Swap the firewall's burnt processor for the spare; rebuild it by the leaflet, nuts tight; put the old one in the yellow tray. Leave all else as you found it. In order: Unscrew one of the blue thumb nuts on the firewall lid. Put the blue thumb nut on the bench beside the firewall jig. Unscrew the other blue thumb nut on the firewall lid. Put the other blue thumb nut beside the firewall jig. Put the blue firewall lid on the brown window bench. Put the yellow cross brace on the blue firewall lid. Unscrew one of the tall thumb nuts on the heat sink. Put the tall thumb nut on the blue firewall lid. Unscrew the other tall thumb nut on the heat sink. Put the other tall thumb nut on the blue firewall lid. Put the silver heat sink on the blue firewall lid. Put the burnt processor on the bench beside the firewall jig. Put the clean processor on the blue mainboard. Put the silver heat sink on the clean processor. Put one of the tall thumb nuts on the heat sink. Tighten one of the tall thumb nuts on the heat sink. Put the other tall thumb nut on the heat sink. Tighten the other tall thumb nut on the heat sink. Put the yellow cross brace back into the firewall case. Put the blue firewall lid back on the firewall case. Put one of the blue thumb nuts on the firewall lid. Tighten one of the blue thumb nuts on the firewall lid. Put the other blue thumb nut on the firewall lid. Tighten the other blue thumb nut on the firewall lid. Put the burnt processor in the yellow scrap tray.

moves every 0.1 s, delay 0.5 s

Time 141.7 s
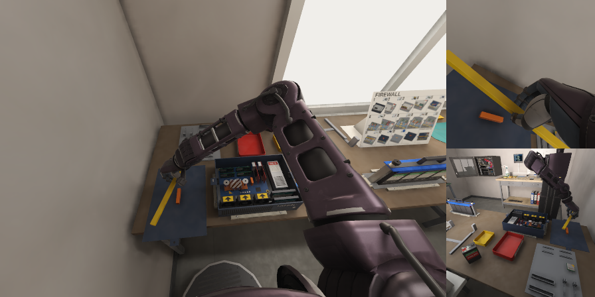C548 R450630323501600500402501518012t513527604i520551605m506551605r491535547l482535543e525549317 E488548

R500542499
R501531498
R501519499501500500500
R500511499
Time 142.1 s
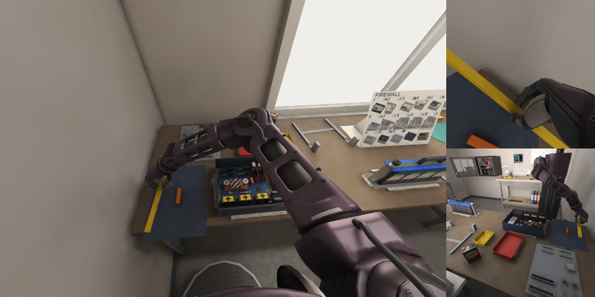C548 R439644322500600500400500500012t513527604i520551605m506551605r491535547l482535543e518570314 E488548

R500505500
R500502499
hold
hold
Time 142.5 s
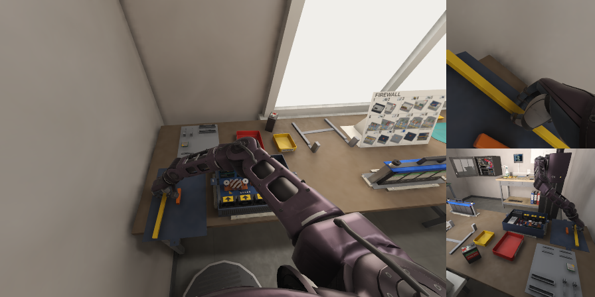C548 R439660321500600499400500500012t513527604i520551605m506551605r491535547l482535543e517582310 E488548

hold
Rt501507499i499495499m499497499r500501500
Rt500502500i500498500m500499500
R500500499500499500500t500499500i500501500m500501500r500499500
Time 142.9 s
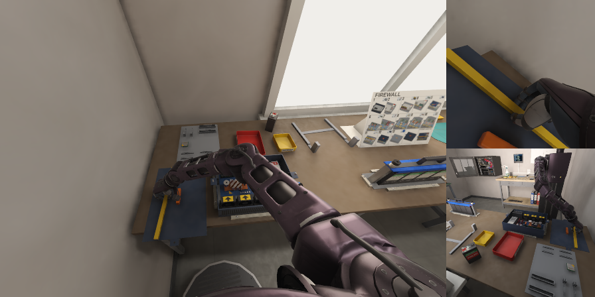C548 R439662322500600500400500500012t513527604i520551605m506551605r491535547l482535543e516584309 E488548

Rt500497500i500504500m500503500r500499500
Rt500496500i500505500m500505500
Rt500492500i500511500m500508500r500499502l500499501
Rt500494500i500511499m500507500r500499505l500498505
Ri500509499
R499498499t500496500i500505500m500505500l500500502
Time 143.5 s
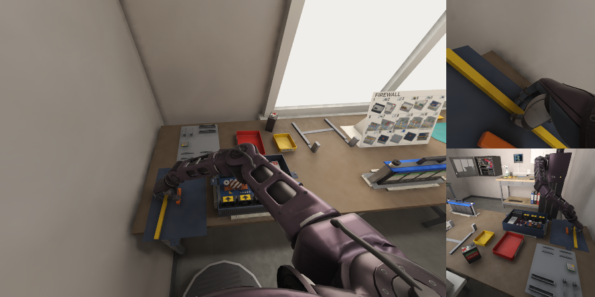C548 R439662322500600500400500499015t513525604i520552605m505553605r491535548l482535543e517584309 E488548

R499488499t500491500i500506500m500508500r500500502l501500501
R500475499l501500501
R500459499t500495500i500503500r500500502l501499502
R501447500500501500500m500502500r500500502l500500501
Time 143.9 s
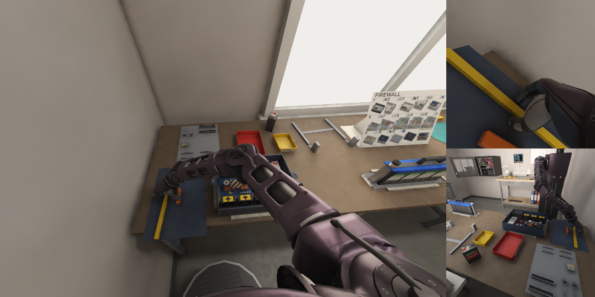C548 R439662322500600500400500499032t513518604i520564605m505561605r491534552l482533547e517584309 E488548

R505440500500505500500l500500501
R513443500500511499500l500500501
R524461501499519499500e531471509
R532480503499527500500e539495506
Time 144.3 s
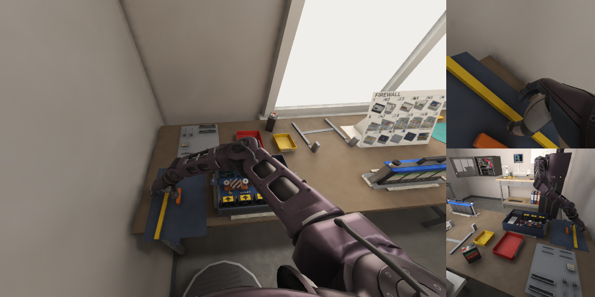C548 R439652322500600500400500499046t512510604i520570605m505569605r492534554l482533549e519576312 E488548

R538491505500533500500
R540493506500536500500
R540493506500537500500
R541494505500537500500e529509498
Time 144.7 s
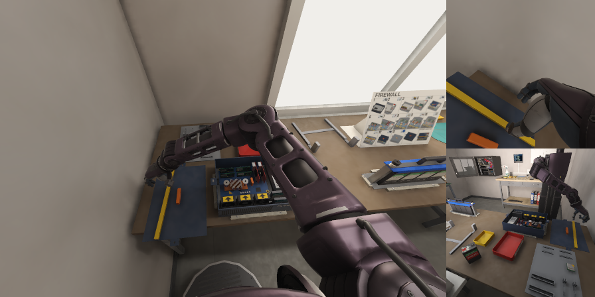C548 R444631322501600500401501514048t512509604i520570605m505569605r492534555l482533550e528558318 E488548

R542496505500537500500e521502498
R542497506500537500500e517494499
R541498505500537499500e509486500
R541500505499537499500e505479501
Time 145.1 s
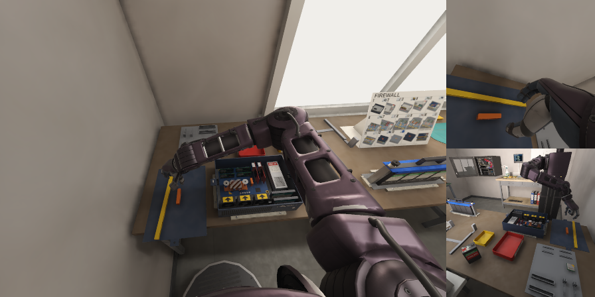C548 R460628325500600500420500560048t512509604i520570605m505569605r492534555l482533550e543563318 E488548

R541501505499537499500e500474502
R543503506499538498500
R542503506500537498500e488465500
R543505506500537499500e487465499
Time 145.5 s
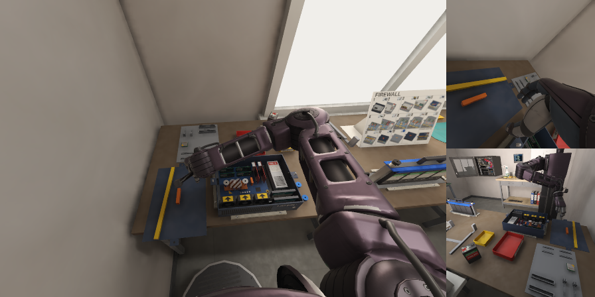C548 R478625327499600500462499592048t512509604i520570605m505569605r492534555l482533550e552560318 E488548

R543505506500538499500e491473498
R543506506499538499500e496482498
R543507506499538498500e495483498
R542508506499537499500e496487498
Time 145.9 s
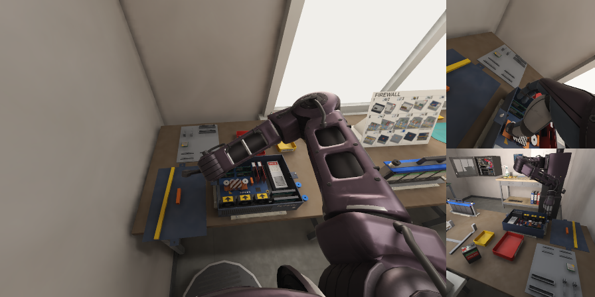C548 R496626330499600500514500599048t512509604i520570605m505569605r492534555l482533550e551549318 E488548

R534520505500531499500e499505501
R526535503500524499500e500525504
R515540501500514499500e498531504
R506534500e498530503
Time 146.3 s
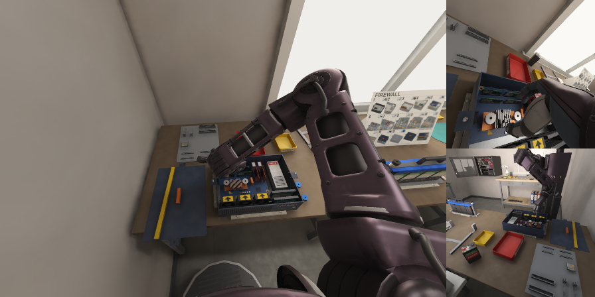C548 R514629333499600500563500578048t512509604i520570605m505569605r492534555l482533550e549540317 E488548

R500520499e501521502
R499508499e500510500
hold
hold
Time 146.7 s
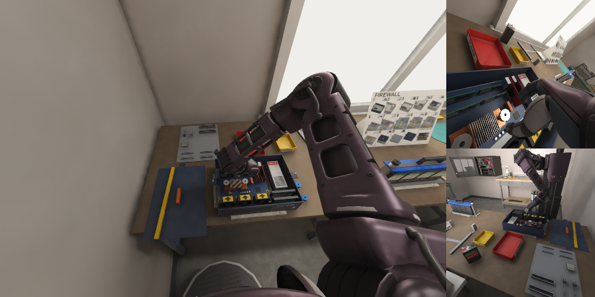C548 R526640334500600500586500551048t512509604i520570605m505569605r492534555l482533550e549546318 E488548

hold
hold
R499501499t500505500i500495500m500495500
R498503499500501500500
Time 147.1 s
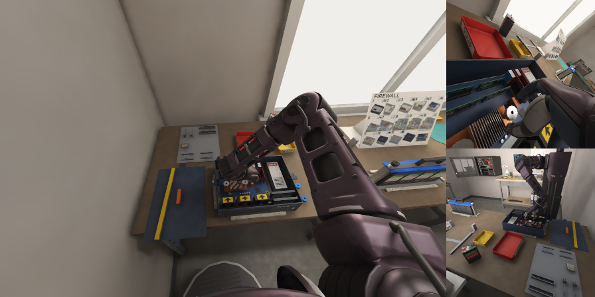C548 R526647335500600500586500550048t512509604i520570605m505569605r492534555l482533550e549553318 E488548

R498506499500506500500t500505500i500495500m500495500
R499509499500511500500t500504500i500495500m500495500
R499509499500514500500t500504500i500495500m500496500
R500508499500515500500t500504500i500496500m500496500
R499504499500514500500t500504500i500496500m500496500
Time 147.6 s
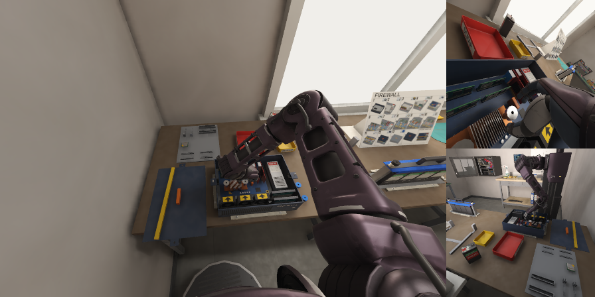C548 R526647335500600500586500550043t513512604i520567605m505567605r492534555l482533550e549553318 E488548

R499501499500513500500t500504500i500496500m500496500
R499499498500508500500t500504500i500496500m500496500
Rt500504500i500496500m500496500
R500499499t500504500i500496500m500496500
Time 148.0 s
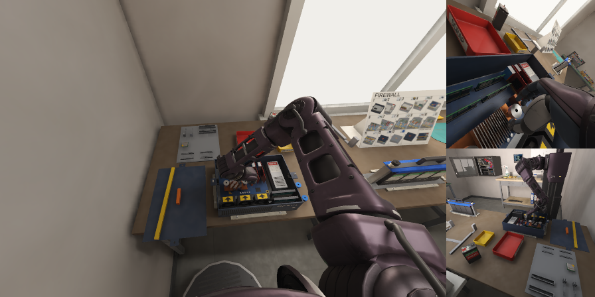C548 R526651335500600500593500536032t513517604i520561605m505561605r492534555l482533550e547558318 E488548

Rt500502500i500501500m500495500
Rt501508498i499497499m500497499l500500499
Rt502517495i499493498m500494497r500500498l500500498
Rl501500498
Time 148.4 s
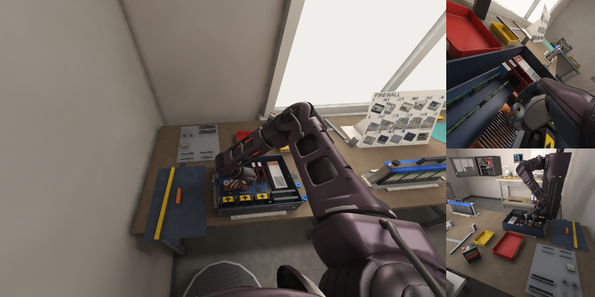C548 R526652334500600500598500521022t513521604i520556605m505556605r492534555l482533550e547560318 E488548

R499500499500496500500m500494497r500500497l501501498
R500499500500477500500t502517495i499492498m499492497l501501498e499490501
R500499500500458500500r500500498
R500499500500449500500t502519494i499491498r500500498l500500498
R499500499500446500500t502521492i499490497m500491496r500500498
R499500499500446500500t502523491i498489497m500491496r500500498l500500498
